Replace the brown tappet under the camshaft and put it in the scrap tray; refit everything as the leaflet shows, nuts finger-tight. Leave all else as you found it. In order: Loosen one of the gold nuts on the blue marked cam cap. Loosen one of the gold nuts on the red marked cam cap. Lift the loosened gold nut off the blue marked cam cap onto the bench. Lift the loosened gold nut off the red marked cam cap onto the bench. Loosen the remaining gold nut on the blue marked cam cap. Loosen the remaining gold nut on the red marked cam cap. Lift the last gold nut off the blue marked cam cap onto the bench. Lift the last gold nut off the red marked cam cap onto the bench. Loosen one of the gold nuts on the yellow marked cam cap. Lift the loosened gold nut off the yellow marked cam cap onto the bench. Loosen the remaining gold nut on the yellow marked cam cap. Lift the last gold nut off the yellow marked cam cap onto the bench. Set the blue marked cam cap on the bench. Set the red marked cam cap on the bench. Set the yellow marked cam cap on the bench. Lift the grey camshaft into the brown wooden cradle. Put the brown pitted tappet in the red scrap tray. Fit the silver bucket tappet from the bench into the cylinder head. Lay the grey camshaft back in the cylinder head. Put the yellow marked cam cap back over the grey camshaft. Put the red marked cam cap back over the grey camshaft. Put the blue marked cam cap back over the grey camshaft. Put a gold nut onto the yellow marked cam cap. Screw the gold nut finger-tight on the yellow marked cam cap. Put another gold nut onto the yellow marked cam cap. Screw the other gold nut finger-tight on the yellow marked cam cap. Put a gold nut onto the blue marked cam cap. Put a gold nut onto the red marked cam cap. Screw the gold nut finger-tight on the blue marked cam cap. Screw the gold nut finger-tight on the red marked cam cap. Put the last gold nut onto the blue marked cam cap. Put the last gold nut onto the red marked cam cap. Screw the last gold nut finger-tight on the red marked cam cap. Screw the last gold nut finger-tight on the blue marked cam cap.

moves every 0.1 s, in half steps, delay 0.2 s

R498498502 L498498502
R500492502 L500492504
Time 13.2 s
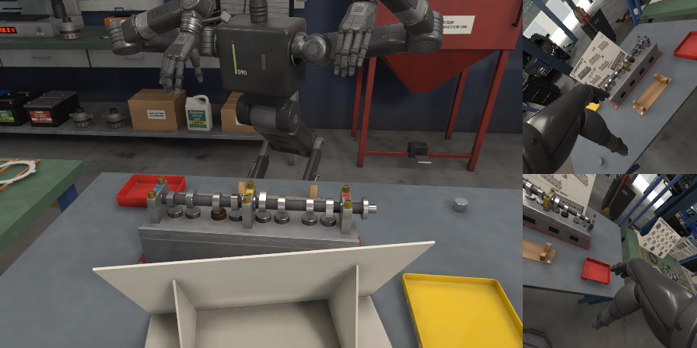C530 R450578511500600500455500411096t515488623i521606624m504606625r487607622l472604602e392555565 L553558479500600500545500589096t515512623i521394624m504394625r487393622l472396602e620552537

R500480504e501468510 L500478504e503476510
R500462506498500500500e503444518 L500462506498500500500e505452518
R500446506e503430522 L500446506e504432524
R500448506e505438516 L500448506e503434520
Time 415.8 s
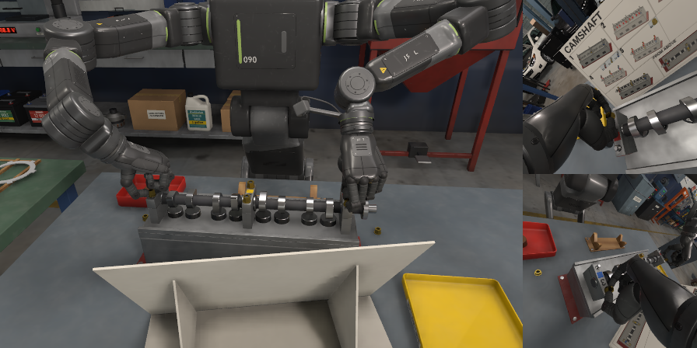C530 R446605410499600500584501554002t518534606i519558608m506544564r490541557l479540552e397540463 L543605398500600501497499600002t517466606i518443608m507456565r491459558l479459553e613526448

R498498500498558500500 L498500502500556502500m500499499r500498499l500499499
R498498500500552500500 L498500502500550502500
R498498502500550500500e478478529 L498500500500550500500
R496498503498552500500 L498498500500552500500e506518499
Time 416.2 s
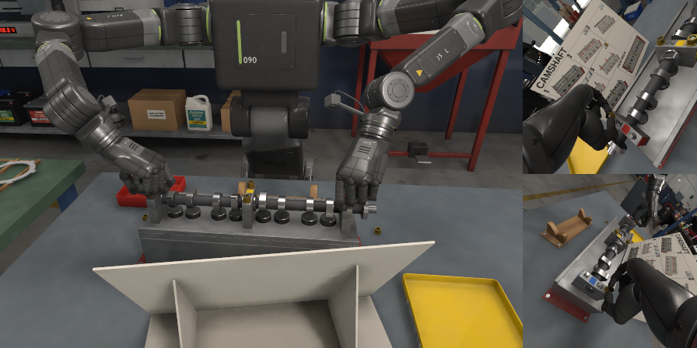C530 R445606409499600500599501490002t518534606i519558608m506545563r490542556l478541551e387537474 L543606398500600501559499581002t518466606i518442608m507455563r490458556l478459551e617521453

R496498503498552500500 L498498500498552500500
R496498503500552500500 L498498500498552500500
R496498503500552500500 L498500502500554500500
R498498502500552500500 L498500502500554500500
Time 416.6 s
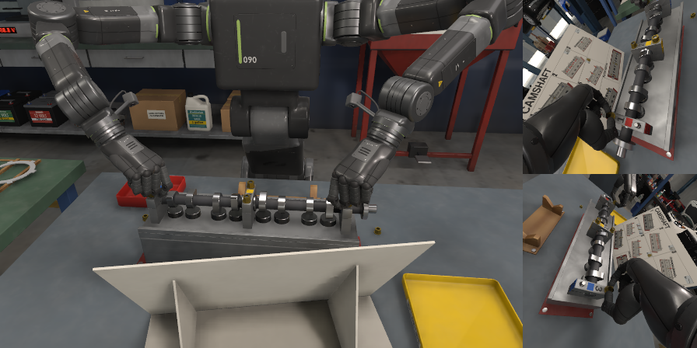C530 R445606409499600500590501456002t518534606i519558608m506545563r490542556l478541551e383532479 L542605397500600501583500556003t518466606i518443608m507455562r490457555l478458551e618524453

R496498503500554500500 L498498502500556500500
R497498505500554500500e508464501 L498498502500556500500e483526480
R499498504502554500500e499496504 L498498502500556500500
R499500504502556500500e491526505 L498498502498558500500
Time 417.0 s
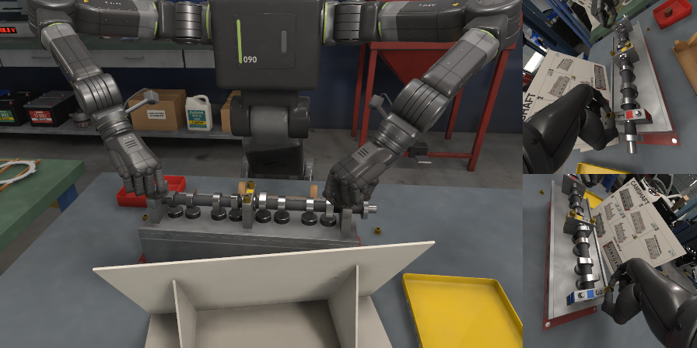C530 R444606409499600500568500427002t518534606i519558608m506545563r490542556l478541551e383525481 L542605397500600500597500523003t518466606i518443608m507455562r490457555l478458551e618533452

R499500506502570500500e488556502 L496498503498570500500
R499500504500584500500e493570491 L496500503500582500500
R499500504500596500500 L499500504500594498500
R499500504500610500500 L499500504500608498500e410512446
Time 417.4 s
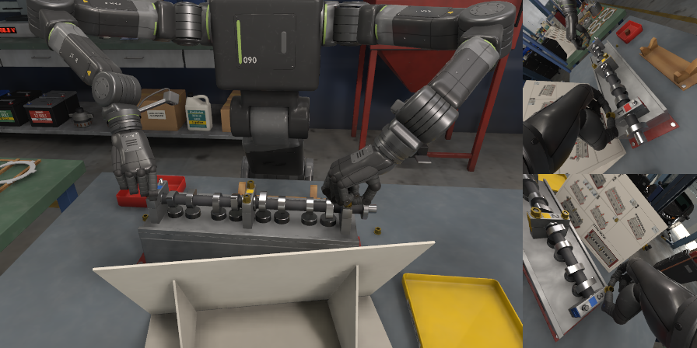C530 R444606409500600501540501409002t518534606i519558608m506545563r490542556l478541551e382528482 L542605398500600500599500488003t518466606i518443608m507455562r490457555l478458551e612536446

R499498506500620502500 L499500504500618498500
R499498506500622502500 L499500504500622498500
R501500506502624502500e577506417 L499500504500622498500e402498465
R501498504502622502500 L501500504500622498500
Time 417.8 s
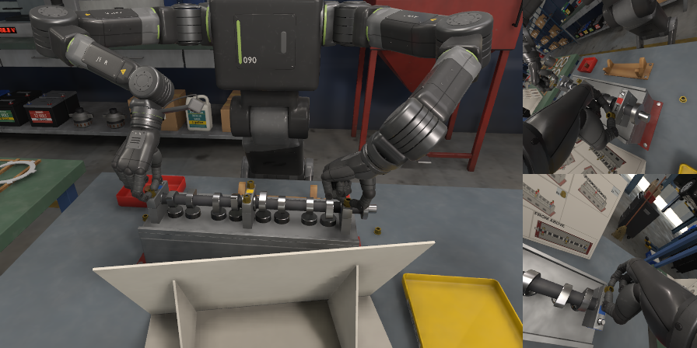C530 R444606410501600500464501407002t518534606i519557608m506545563r490542556l478541551e387535474 L541606398500600500563500422003t518466606i518443608m507455562r490457555l478458551e597539437

R503498506502622502500e584500432 L501498504500622498500
R503500506502624500500e587476440 L503498504500622498500
R503498504502608500500e574462453 L503498504498606498500
R503498504502564502500 L500498502498564498500
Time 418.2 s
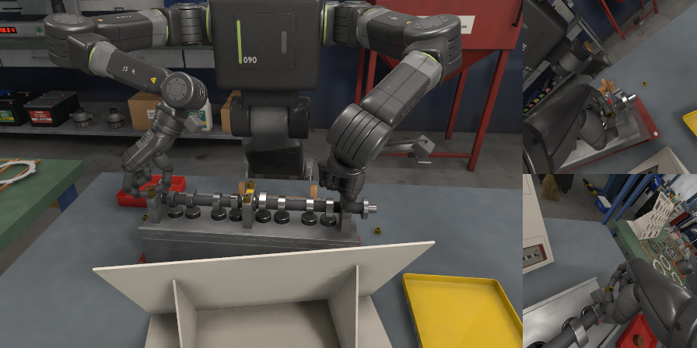C530 R444606411501600500407501463002t517534606i519557608m506545563r490542556l478541551e402537459 L541606399499600500485500401003t518466606i518443608m507455562r490457555l478458551e581539431

hold
hold
hold
R500498502500498498500i501492496l500501500 L500498500498496498500t499494497i501506496
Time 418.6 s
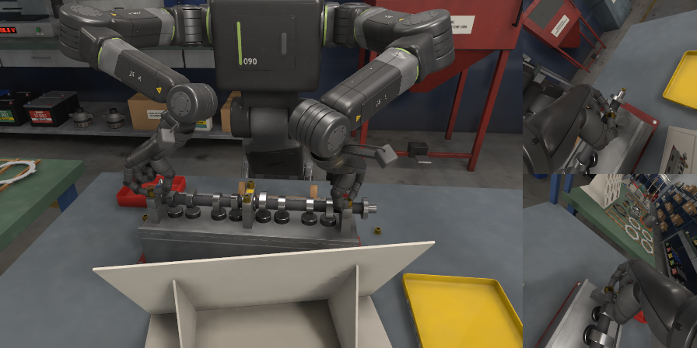C530 R445606411500600500401500512002t517534606i519557608m506545563r490542556l478541551e412533453 L542606399499600501440500420003t518466606i518443608m507455562r490457555l478458551e577537430

R500498502500492498500t500502499i500497498 L500498500498490498500t500498499i501503499
R498498502500472500500t500499500i500501500l500499500e491486507 L498498500500472500500t500501500i500499500e498502500
R498498502500448500500l500499500 L498498500500450500500
R496498501500418500500t500498500i500502500 L498498500500420500500t500502500i499498500
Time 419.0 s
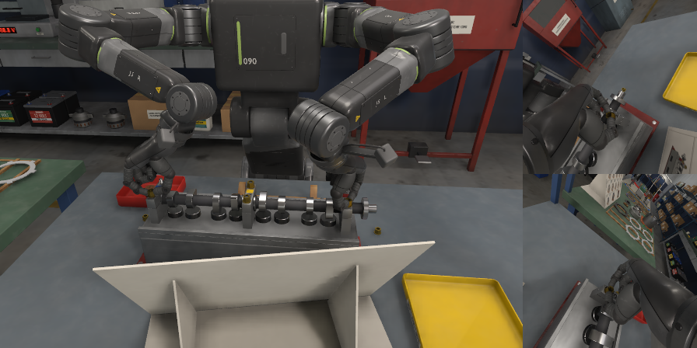C530 R445606411500600500400500510002t517534606i518558608m506545563r490542556l478542551e412533453 L542606399500600500442500418003t518466606i518442608m507455562r490457555l478458551e577537430

R496500501502396500500t500497500i500502500e445476542 L498500500500396500500t500503500i499498499e538518509
R496498501500382500500t500495501i500504500 L500498500500382500500t500505500i499496499
R498498502500380500500t499495501e424482567 L500498500500378500500e574504522
R500498502500378498500t499497500 L502498500500378500500t500501500i499496500m500501502r500501501l500501501
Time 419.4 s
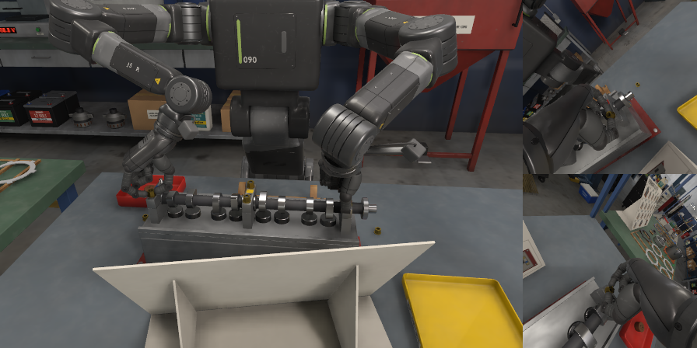C530 R444606410500600500408500460006t518531606i518560608m506545563r490542556l478541551e405528458 L541606398500600500488500401006t518468606i518439609m507455562r490457555l478458551e581539431

R500496500500378498500t499501499i499502499m500499504r500499502l501499503e426492579 L502496500498378500500t500499500i500498500m500501505r500501502l501503503e600494541
R500496500498384498500t500503499m500498507r500498506 L502496500498384502500m500501506r500502506l500501504
R500496500498390498500m500498508l501498504e456490561 L502498500498390502500i500501500m500500506r500501504l501502504e592488550
R502498500498408498500m500500506l501499505e477478539 L502498500500410502500m500500506r500502507l500501505
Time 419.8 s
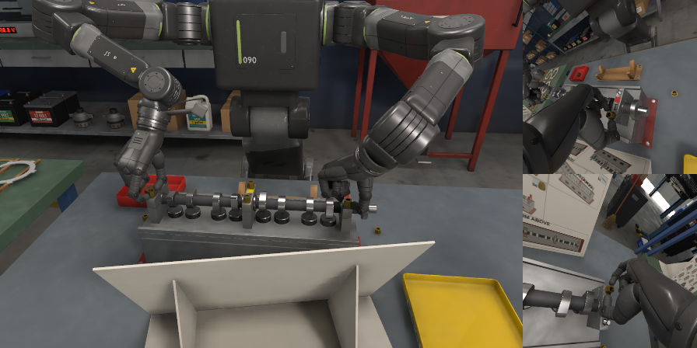C530 R444606410500600502467502406012t517527607i518563608m506544563r490542557l478540552e390526472 L541606398501600500565499424011t518471606i517435608m507455564r490458556l478459552e597539437

R500496498498428498500m500501505r500500502l500500504 L502498502500430502500m500501505r500501505l500500503
R500496498500444498500r500500502 L502498502498444502500r500501505l500500503
R500498498500450498500r500500502l500500502 L502498502498448500500r500500502
R500498498500450500500r500500502e502490500 L502498502498450500500m499500501e528480524
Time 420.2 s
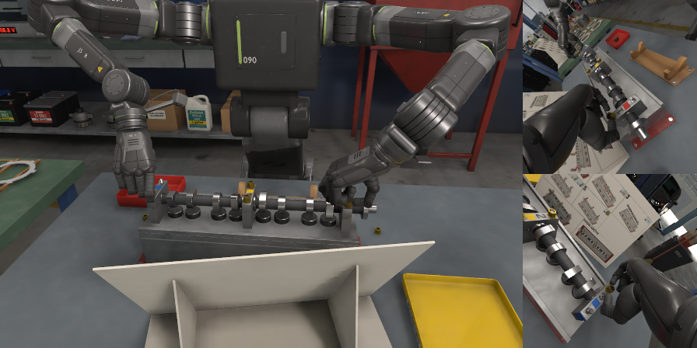C530 R444606410499600501531501405009t517530606i518564608m506543572r490540562l479539557e385522481 L541606398500600501598500478010t518471606i518436608m507456572r490460564l478461557e611537445

R500496498498448500500r500500502e494520501 L502498502500450500500l501500501
R500498500500448500500 L502498502500448500500
R500498502500446500500 L500498502500446500500
R502498502500446500500 L500496502498446500500e506456513
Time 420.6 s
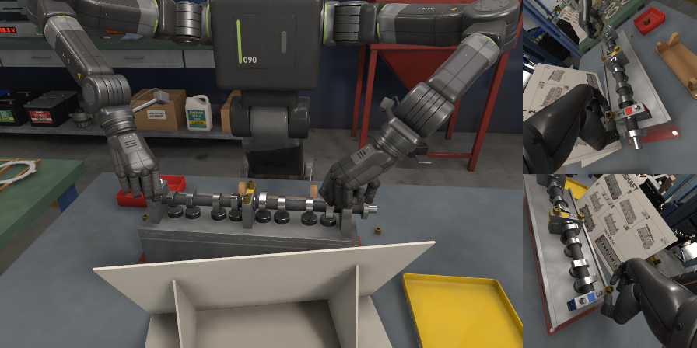C530 R444606409499600501561501421009t517530606i518564608m506543574r490540565l479539559e385521481 L542606397500600500599500513009t518470606i518436608m506457574r490460566l478461559e617534450

R502498502500444498500 L501498504500446500500
R502498502500444498500 L503498504500446500500e493450505
R503498504498444498500 L503498504500446500500e497472505
R503498504498446500500 L501498504500446500500e507504505
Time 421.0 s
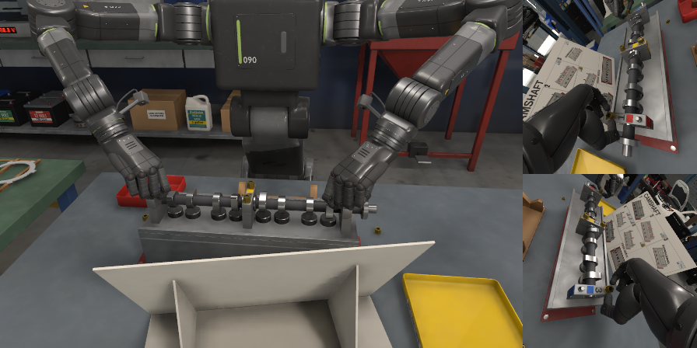C530 R445606409499600501585501448009t517530606i518564608m506543574r490540566l479539559e383531480 L542606397500600500588500548009t518470606i518436608m506457574r490460566l479461559e618526453

R502498502500444500500 L501498504500444500500e510530503
R504496501500432500500 L502498502500432500500e510550499
R502498502500418500500 L502498500500418500500e503564490
R502500502500406502500e560512435 L504498499498404500500
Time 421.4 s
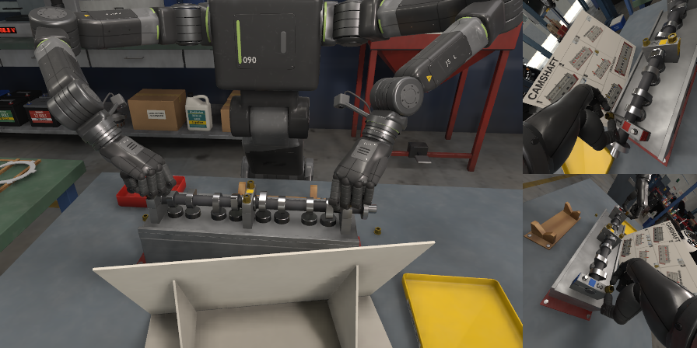C530 R445606409500600500598500478009t517530606i518564608m506543574r490540566l479539559e386536476 L542606398500600501568499573009t518470606i518436608m506457574r490460566l479461559e619525454

R502498502500394502500 L502496502498390500500
R503498504500382500500e587508426 L501496504498382498500
R501500506500380500500 L499498504500380498500
R501498506500378502500e585496444 L499498504500378498500e400508437
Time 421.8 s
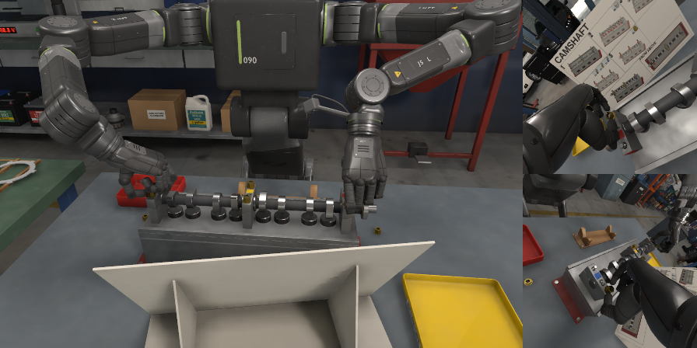C530 R445606409500600500590500544009t517530606i518564608m506543574r490540566l479539559e396540464 L543606398499600500507500600009t518470606i518436608m506457574r490460566l479461559e616534450

R501498506498378502500 L499498506502376498500
R499496504498376502500e566484465 L497498508502376498500e405512453
R497498505498378502500 L497498508502378498500e408490462
R497498505499396504500e525488491 L497498506502396498500e418466473
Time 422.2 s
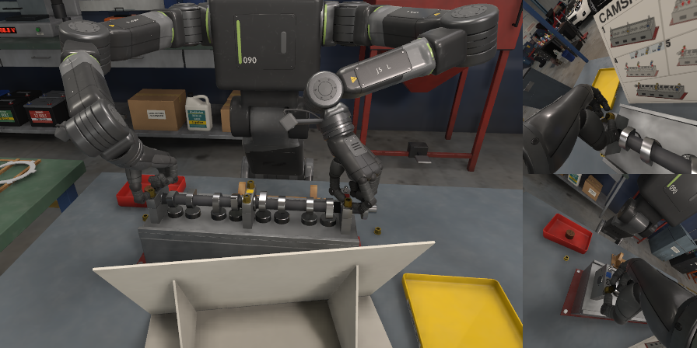C530 R446606410501600499528500596009t517530606i518564608m506543574r490540566l479539559e412540453 L543606398499600499431500572009t518470606i518436608m506457574r490460566l479461559e599536438

R499498504501438504500e519484493 L497496505502438498500
R498496502500478502500
L501498504500496500500
hold
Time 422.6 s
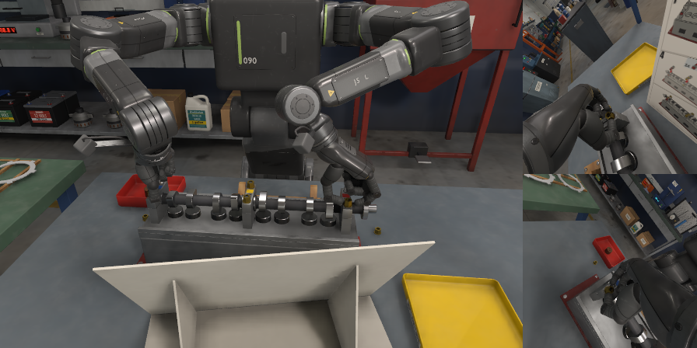C530 R445606411501600500462500593009t517530606i518564608m506543574r490540566l479539559e418537450 L543606399500600499401500514009t518471606i518436608m506457574r490460566l479461559e585533432

hold
Rt500501500i500498500 Lt500498500i500502500
Rt500505500i500495500 Lt500495500i501505500
hold
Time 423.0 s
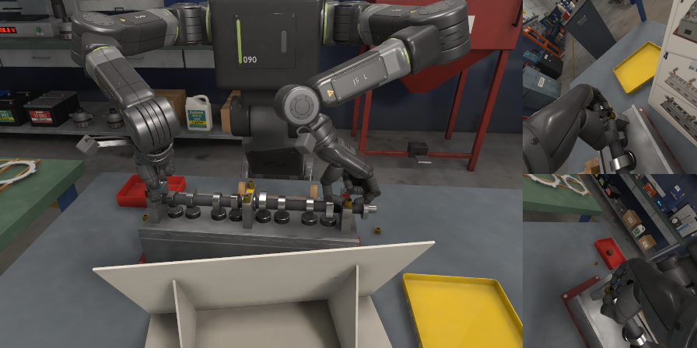C530 R445606411501600500461500592009t517530606i518564608m506543574r490540566l479539559e419536450 L543606399500600499401500512009t518471606i518436608m506457574r490460566l479461559e584533432

R500498502i500495500 Li501505500
Rt500497500i500495500 Lt500503500i501505500
Ri500495500 L500498502t500503500i500501500
Rt500499499i500499499 Lt500499499i500502498
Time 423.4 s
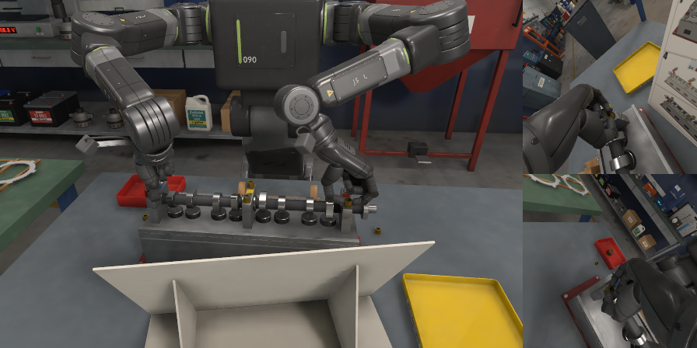C530 R445606410500600500461500592003t517533607i518560608m506543574r490540566l479539559e419536450 L543606399500600500401500512003t518467607i519440608m506457574r490460566l479461559e584533432

Rt501504498i501497497m500500499r500500499l500501499 Lt500495497i500505496m501500497r500500497l500500498
Rt501508497i501495496m500500497r500500497l501500497 Lt501492497i501507496
Rt501507497i501494496 Lm500500497r500500497l501500497
Rt500507497i501492496m500500497r500500497l501501497 L498498502500502500500t501494498i502508497m500500497r500500497
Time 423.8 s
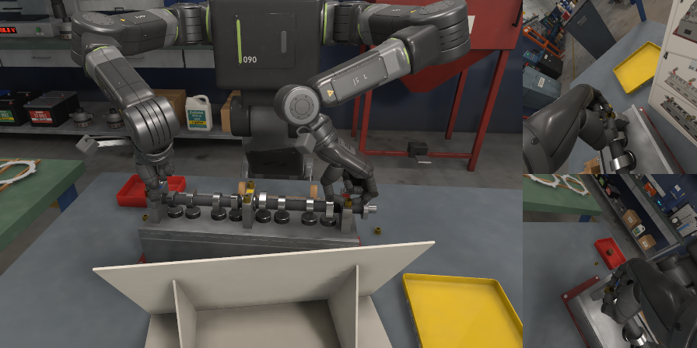C530 R445606411500600500461500592003t518533606i518558607m506544573r490540565l479539559e419536450 L543606399500600500401500512002t518467605i518442607m506457572r490460565l479461558e584533432

R500498502500520500500m500500497r500500497l501501497 L500498500500520500500t500493497m500500497r500500497l501499498
R500498500500546500500m500500497 L500498500500546500500i501508496m500500497r500500497l500500498
R500498500500578500500m500500497r500500497l500500498 L502498500500578500500m500500497r500500497l500500498e543478516
R502498500498602500500m500500497r500500497l500500498 L502498498500604500500
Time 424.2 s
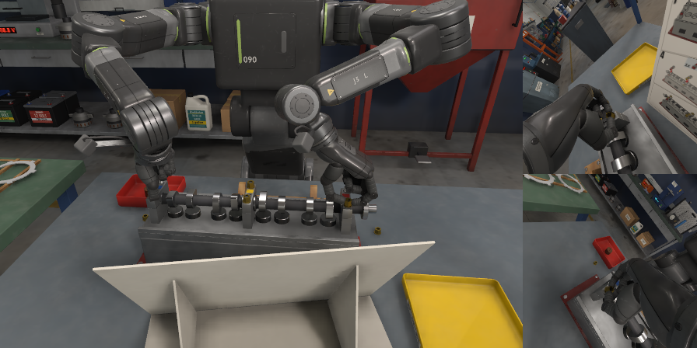C530 R445606411500600500469500595002t518534606i518558608m506544569r490540561l479540555e419536450 L543606399500600500402500520001t517466606i520442608m506457569r490460561l479460555e585533432

R500498498498616500500e449514525 L502498498500616500500t501494497m500500497r500499497l500499498e578474536
R500498498500622500500m500500497r499501498l500501498 L502498498500622500500
R500498498500624500500e422502549 L500498498500622500500e594488554
R498498498500622498500 L500498498500622500500m500499498r499499499l500499498
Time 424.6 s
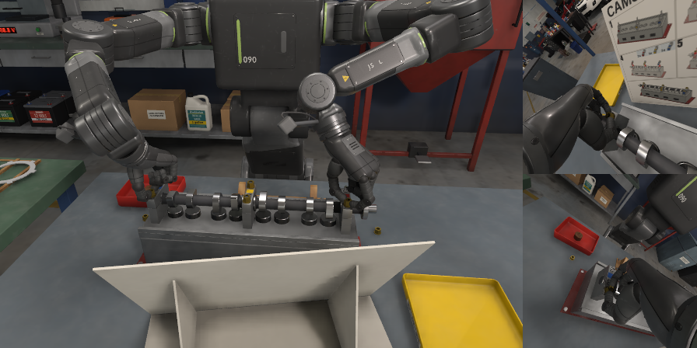C530 R446606410500600499537501593002t517534606i518558608m507544566r491540558l479540553e413540453 L543606398500600500438500579002t517466606i518442608m506457565r491460558l479460553e596528437

R498498498498620498500m500501498r500501499l500501499e413490571 L498498498500620502500e581496562
R498498498498618498500 L498500498500618502500e562486554
R498498500498600498500 L498500500500598502500m500499499r500498499
R498498500500574498500r500501499 L498498500498574500500e513476518
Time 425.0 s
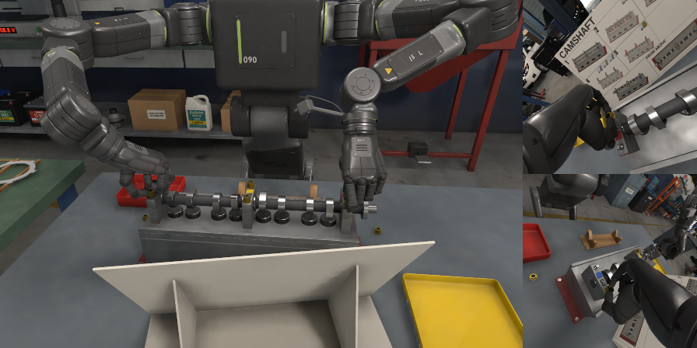C530 R445606410499600500594501535002t518534606i518558608m507544563r490541557l478541551e397540463 L543606398500600501517499599002t517466606i518442608m506456563r490459557l478459551e613527448

R498498500500558500500 L498498500500558500500
R498498500500552500500 L498500500500552500500
R498498500498552500500e480478531 L498498500500552500500e500498500
R498498502498552500500 L498498500498552500500
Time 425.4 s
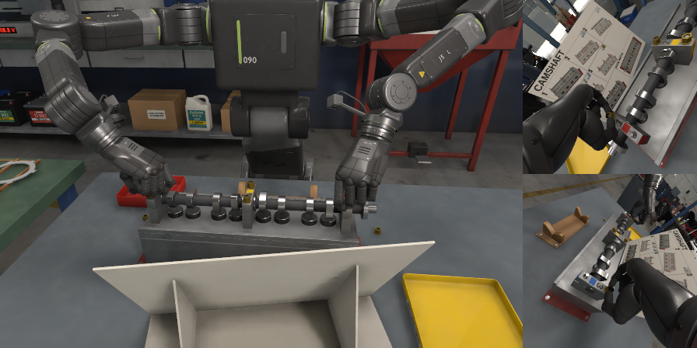C530 R445606409499600501599501485002t518534606i518558608m507545563r490542556l478542551e387537474 L543606398500600501562499578003t517466606i518442608m506455562r490457556l478458551e617522453

R498498502500552500500 L498498500500554500500
R498498500500554500500 L498498500500554500500
R496498501500554500500e500452512 L498498500500556500500
R496498503500554500500 L498498502500556500500
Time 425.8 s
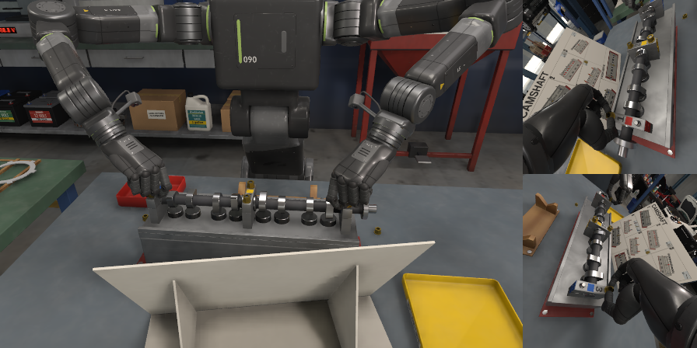C530 R445606409500600500587500451002t518534606i518558608m507545563r490542556l478542551e383533480 L542606397501600501586499551003t518466606i518442608m506455562r490457556l478458551e618524453

R496498503502554500500e510452501 L498498502500554502500
R498498502502554500500e504476501 L498498502500554502500
R499500504500554500500e495508505 L496498503498554500500
R499500504500556500500e487530508 L496498503498558500500
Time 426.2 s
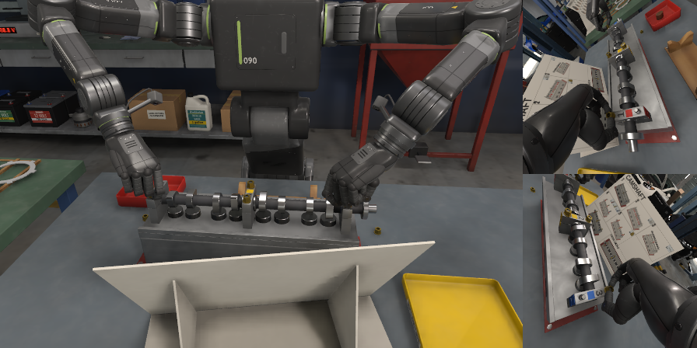C530 R444606409500600500563501423002t518534606i518558608m507545563r490542556l478542551e384524481 L542606397500600501599500516003t518466606i518442608m506455562r490457556l478458551e618533451

R499500504500570500500e488556502 L496498503500570500500
R499500504500584500500e496566488 L496498503500584500500
R497500505500598500500 L497498505500596498500
R499500504500610500500 L499500504500608498500e408512444
